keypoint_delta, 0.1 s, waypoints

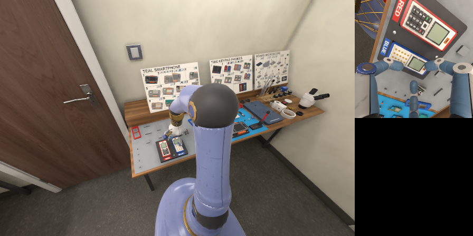R -3 600 435, 0 100 -1, -33 1 94, 47, tips 0 -32 132, 28 16 133, -27 16 132. Base. Camera 648, 0 69 72, 100 0 0

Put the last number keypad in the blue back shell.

R556502567502500495500501503t500500500i499500499m500501500 B500500500
